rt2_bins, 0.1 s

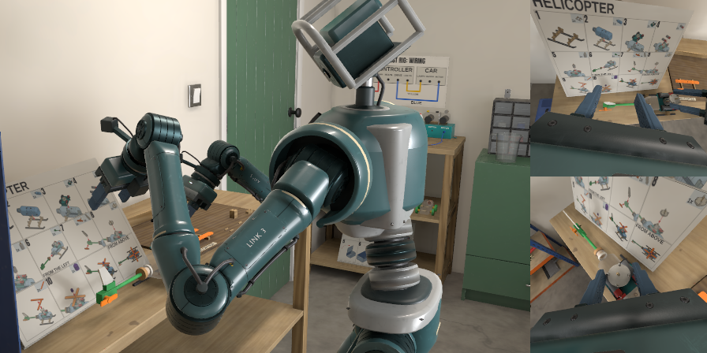R 449 90 993, 37 58 -73, 84 -54 0, 47. L 437 311 1114, 69 -19 -70, -26 -97 1, 58. Base. Camera -267 1161 1423, 39 -89 -24, -91 -41 2

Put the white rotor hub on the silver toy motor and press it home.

0 128 128 135 127 129 128 238 128 128 128 128 128 128 118 128 128 128
